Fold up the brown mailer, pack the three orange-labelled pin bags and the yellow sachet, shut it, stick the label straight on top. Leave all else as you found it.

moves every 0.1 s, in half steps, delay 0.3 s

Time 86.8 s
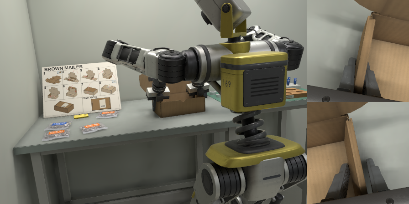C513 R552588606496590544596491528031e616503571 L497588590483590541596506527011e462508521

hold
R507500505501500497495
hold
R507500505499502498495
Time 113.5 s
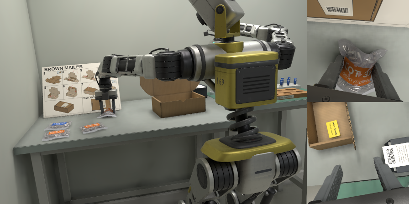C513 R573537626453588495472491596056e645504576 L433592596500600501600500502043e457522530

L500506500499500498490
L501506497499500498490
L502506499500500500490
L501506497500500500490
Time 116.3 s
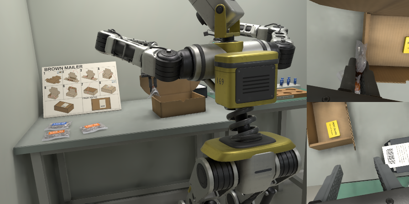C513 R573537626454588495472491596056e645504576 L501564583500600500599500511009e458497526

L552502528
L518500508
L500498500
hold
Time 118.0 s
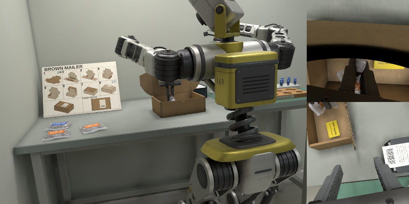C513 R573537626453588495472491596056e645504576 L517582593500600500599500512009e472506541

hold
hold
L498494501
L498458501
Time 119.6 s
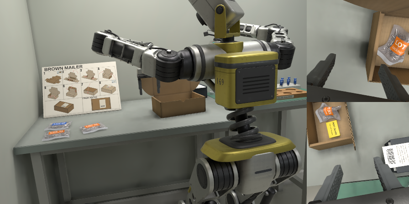C513 R573537626453588495472491596056e645504576 L486563575500600501598500518090e449499513

L395510446498486501508
L394512444498486501500
L392510445500486500500
L392510445500484500500
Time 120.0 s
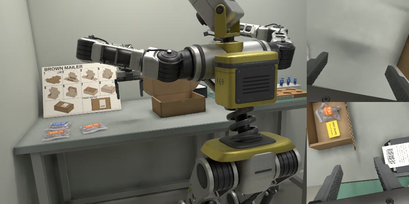C513 R573537626453588495472491596056e645504576 L462565563500600500596500528110e440505494

L394512444498484501500
L399516446498486501500
L408524453501486502500
L440550469501488502500
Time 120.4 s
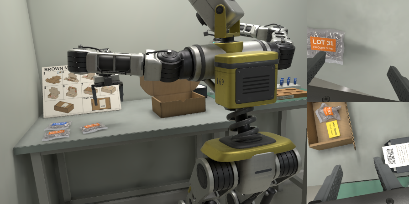C513 R573537626453588495472491596056e645504576 L439567550501600500592499539110e438513478

L472568486498492501500
L491548496
L497516499
hold
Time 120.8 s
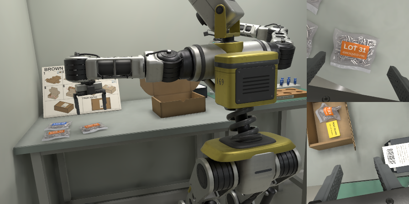C513 R573537626453588495472491596056e645504576 L425577543501600500589500546110e438517472

hold
L498530501
L496556500500498500500
L497560499
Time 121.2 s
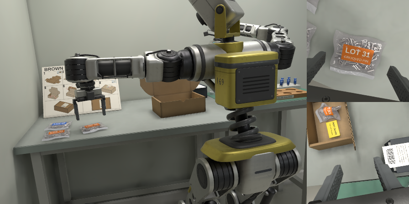C513 R573537626453588495472491596056e645504576 L424579543500600500589500546110e438517472

L500548500501500502460
L500528500501500502460
L500510500502500499460
L499502498500500500490
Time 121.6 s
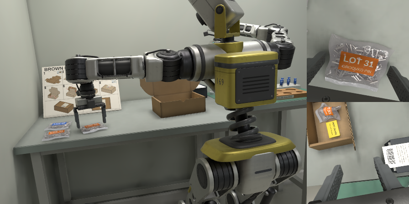C513 R573537626453588495472491596056e645504576 L424591543500600500588500547110e438518474

L499502498500500500490
L499502498500500500490
L499502498500498500490
L499502498498500501490
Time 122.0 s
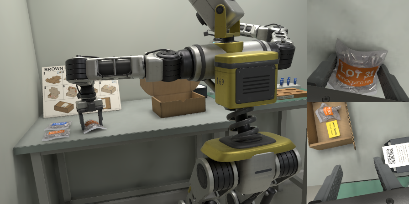C513 R573537626453588495472491596056e645504576 L424592543500600500588500547064e438519474

L499502498498500501490
L500502500500500500490
L499502498500500500490
L499502498500500500490
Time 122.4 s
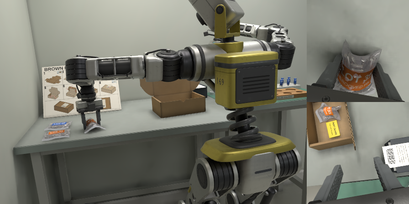C513 R573537626453588495472491596056e645504576 L424592543500600500588500547049e438519474

L499502498498500501490
L500502500498500501490
L500502500500500500490
L497502499500500500490
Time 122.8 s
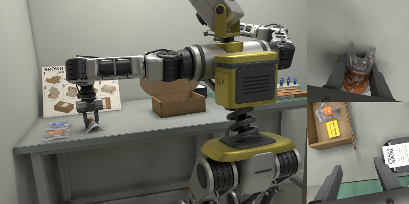C513 R573537626453588495472491596056e645504576 L424592543500600500588500547031e438519474

L497502499500500500490
L499502498498500501490
hold
hold
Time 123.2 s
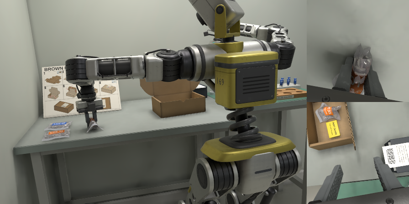C513 R573537626453588495472491596056e645504576 L424592543500600500588500547015e438519474

L500502500500500500500
L500502500500500500495
hold
hold
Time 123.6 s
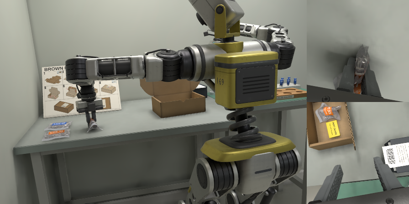C513 R573537626453588495472491596056e645504576 L424592543500600500588500547011e438519474

L499498498
L499472498
L500438500
L501410502
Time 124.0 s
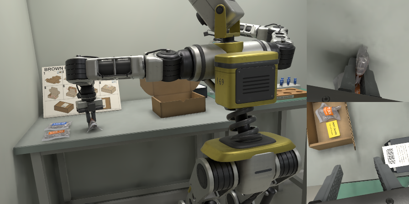C513 R573537626453588495472491596056e645504576 L424592543500600500588500547009e438519474

L507402505
L537420518
L569446535e501474527
L593468549
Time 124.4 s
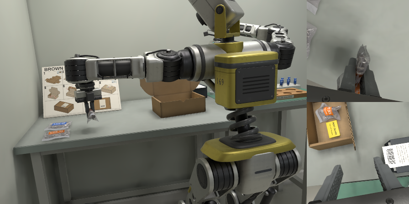C513 R573537626453588495472491596056e645504576 L424575543500600500588500547008e438517472

L606480556
L612488557
L613488559
L612488557e518464582
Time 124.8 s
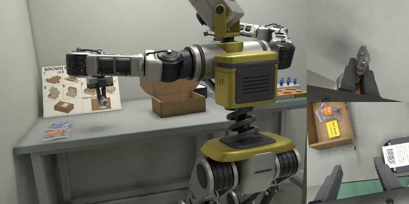C513 R573537626453588495472491596056e645504576 L443567553499600500588501547008e438512481

L612488557e525464587
L611488555e532468587
L608492555e538474586
L604494552e544478583
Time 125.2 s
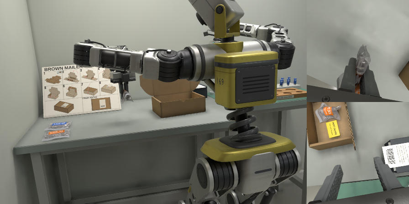C513 R573537626454588495472491596056e645503576 L468564566499600500588501547008e442504499

L601496550e549482580
L599500546e553486576
L596502545e558490571
L595502543502502499500e563494568
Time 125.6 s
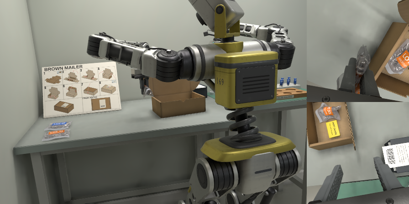C513 R573537626453588495472491596056e645504576 L491563577499600500588501547008e451499518

L595502543e567496563
L593502544
L592502543
L594502542
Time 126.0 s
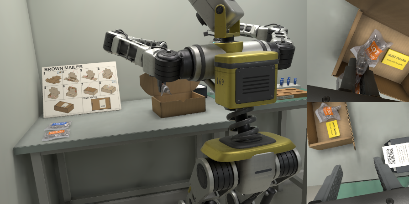C513 R573537626454588495472491596056e645504576 L512564587500600500588500547008e465498533

L589502540
L555502525
L516500507
L498498501
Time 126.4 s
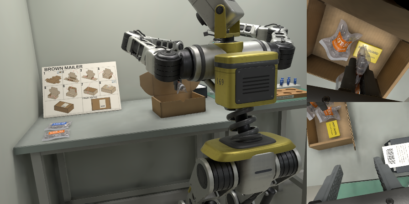C513 R573537626453588495472491596056e645504576 L533564596500600500588500547008e483500545

hold
hold
hold
hold
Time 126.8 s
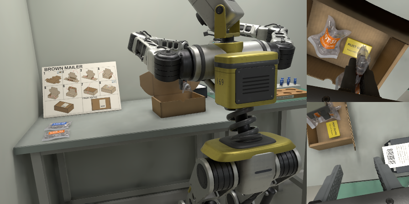C513 R573537626453588495472491596056e645504576 L535565598500600500588500547008e485501546

hold
hold
hold
hold
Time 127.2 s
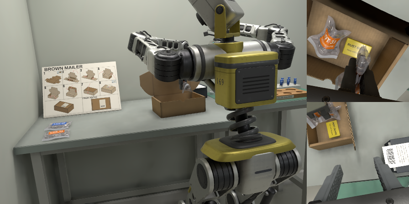C513 R573537626453588495472491596056e645504576 L535565598500600501589500547008e485501546

hold
hold
hold
hold
hold
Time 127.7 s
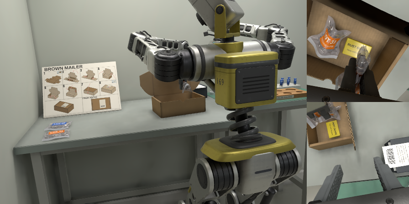C513 R573537626453588495472491596056e645504576 L535565598500600501589500547008e485500546

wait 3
L500536500e503510505
L500574500e503530510
L500584500e504540511
L500576500e502538508
L500562500500498500500e504532507
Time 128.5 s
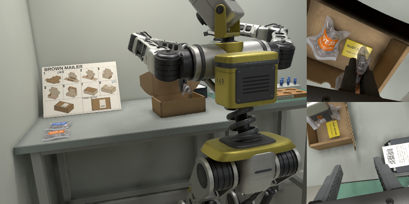C513 R573537626453588495472491596056e645504576 L535573598500600500589500547008e485504547

L499552498500498500536e507526508
L500528500500500500500
L500508500
hold
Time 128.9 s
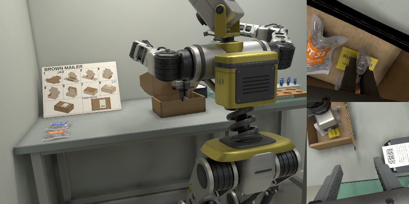C513 R573537626453588495472491596056e645504576 L535587598500600500588500547017e486511549

L500492500
L500454500
L497414499
L484404493
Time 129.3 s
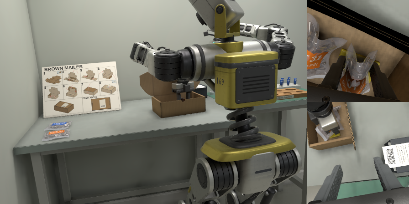C513 R573537626453588495472491596056e645504576 L535588598500600500588500547044e486511549

L466418484500500500508e468452474
L436446471e442462461
L408470457498502501508e421478448
L390484449e409490434
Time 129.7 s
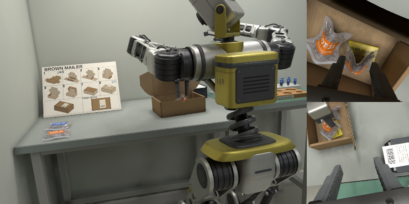C513 R573537626453588495472491596056e645504576 L531569596500600501588500547052e481502545

L385490445500502500509e407496423
L382492444500502500500e416500418
L382494444498504501509e425506414
L380496445e432514410
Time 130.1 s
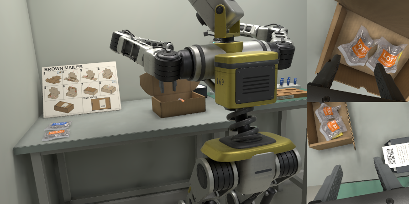C513 R573537626453588495472491596056e645504576 L509564585500600501589500546069e462498531

L380498445498504501509e440520408
L382502444498504501500e449520405
L382504444498504501509
L382504444498504501500
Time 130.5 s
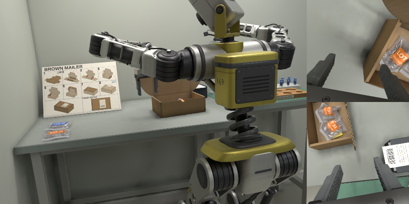C513 R573537626453588495472491596056e645504576 L483563573500600501590500544087e447501510

L382506444500506500507
L382508444500506500500
L382508444498504501506
L382508444499504503500
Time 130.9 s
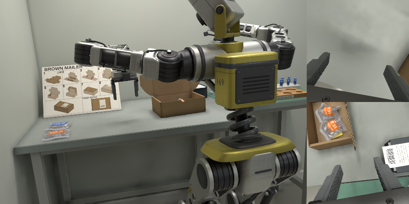C513 R573537626453588495472491596056e645504576 L457564560500600500592499540103e439508490

L383508446499506503500
L382508444498506501500
L382508444500504500500
L382508444500504500500
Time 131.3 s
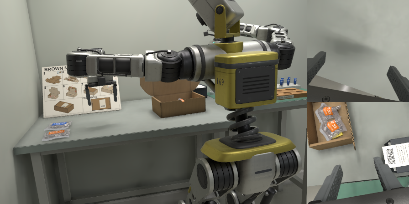C513 R573537626453588495472491596056e645504576 L431566548500600500593500536109e438515476

L383508446499506503500
L387510448499506503500e501494506
L394518453501504502500e501488518
L428546469501504502500
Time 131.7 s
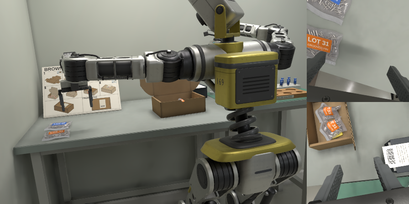C513 R573537626453588495472491596056e645504576 L405568535501600500595499532109e438517471

L462568485499504503500
L485550497
L496516500
hold
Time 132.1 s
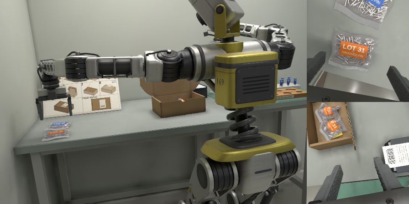C513 R573537626453588495472491596056e645504576 L389577527501600500596499529109e438517474

hold
L498530501
L497558499
L497562499
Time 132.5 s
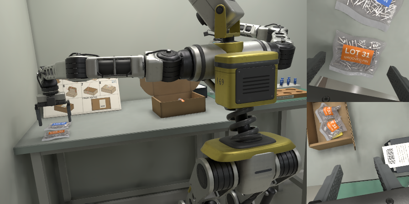C513 R573537626453588495472491596056e645504576 L389579527500600500596500529109e438517474

L498548501500500500460
L500526500500500500460
L500508500501500502460
L500502500501500502490
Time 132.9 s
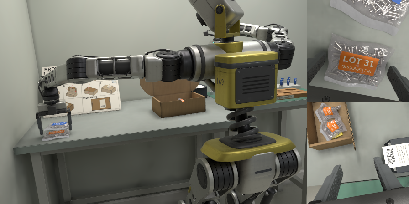C513 R573537626453588495472491596056e645504576 L388591527500600500596500529107e437519477

L497504499500500500490
L497504499500500500490
L497504499500500500490
L497504499500498500490
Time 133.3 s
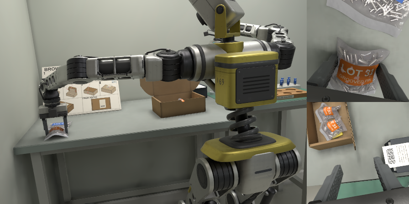C513 R573537626453588495472491596056e645504576 L389592527500600500596500529064e437519477

L497504499499498503490
L497504499499500503490
L497504499498500501490
L496504497498500501490
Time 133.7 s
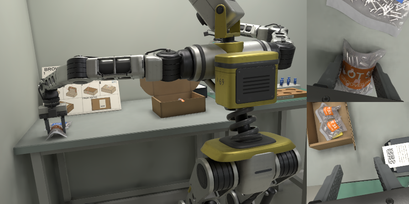C513 R573537626453588495472491596056e645504576 L389592527500600501596499529046e437519477

L498504496498500501490
L498504496498500501490
L498506496498500501490
L497504495498500501490
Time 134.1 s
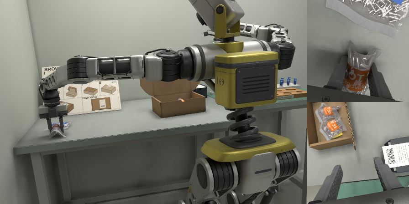C513 R573537626453588495472491596056e645504576 L389592527500600501596500529029e437519477

L497504495498498501490
L498506496498498501491
hold
L498504496498500501495
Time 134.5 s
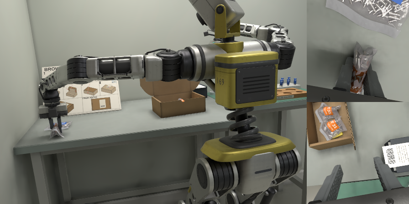C513 R573537626453588495472491596056e645504576 L389592527500600501596500529014e437519477

hold
hold
L500500496
L500472496
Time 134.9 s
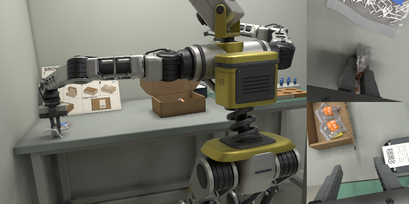C513 R573537626453588495472491596056e645504576 L388592527500600500596500529009e437519477

L498440496
L500412500
L509402504
L537420518
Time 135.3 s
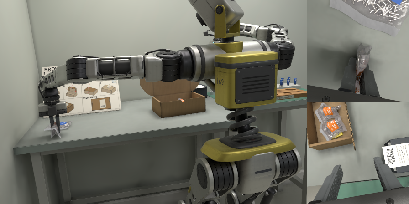C513 R573537626454588495472491596056e645504576 L388586527500600500596500530008e438518475

L569448535
L594472546
L607486553
L612492554
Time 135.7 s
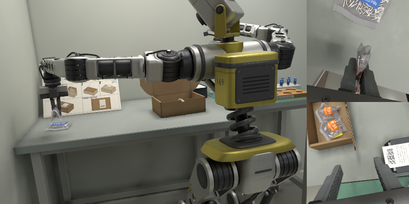C513 R573537626453588495472491596056e645504576 L396569531499600500596501529008e438517472

L615494555
L615494555e501480527
L616492557501502497500
L616490557
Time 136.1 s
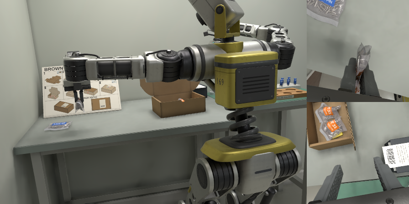C513 R573537626454588495472491596056e645504576 L420567543499600500596501529008e438516473

L615494555
L615492555
L615492555e514466575
L613494556
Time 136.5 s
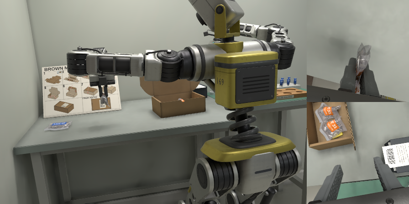C513 R573537626454588495472491596056e645504576 L445565555499600500596501529008e438511483

L611494555
L610496554
L607496553e541476587
L603496550e548474583
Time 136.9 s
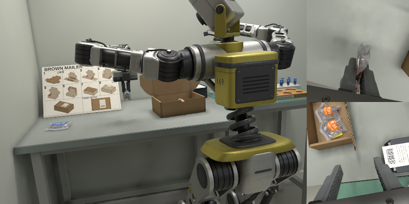C513 R573537626454588495472491596056e645504576 L470564567499600500596501529008e442505501

L601498550
L598500549
L597502547
L594502546
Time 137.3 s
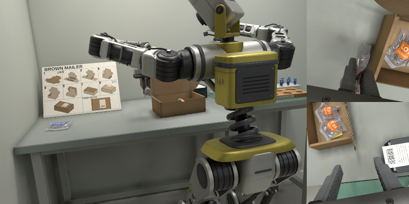C513 R573537626454588495472491596056e645504576 L493563579500600500596500529008e452500520

L591504545e572494563
L591502545
L588502543
L553502526
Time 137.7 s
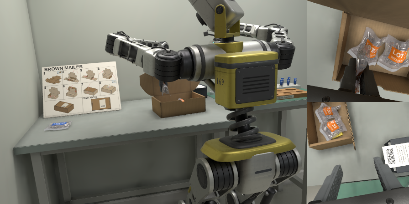C513 R573537626454588495472491596056e645504576 L514564589500600500596500529008e467499535

L516500509
hold
hold
hold
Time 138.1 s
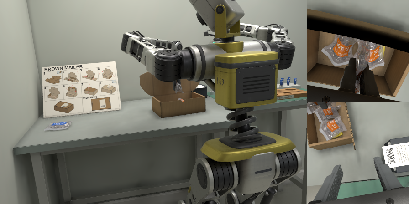C513 R573537626453588495472491596056e645504576 L526565595500600500596500529008e478500543

hold
L499532498
L500564500
L500572500e503532510
L501564502e505526509
